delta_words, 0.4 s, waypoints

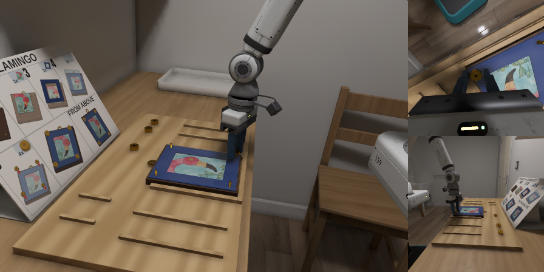R 112 389 722, 0 100 0, -54 0 -84, 34. Camera 444, 3 44 90, 100 -8 0

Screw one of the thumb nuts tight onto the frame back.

R left 1 cw 26 close 19
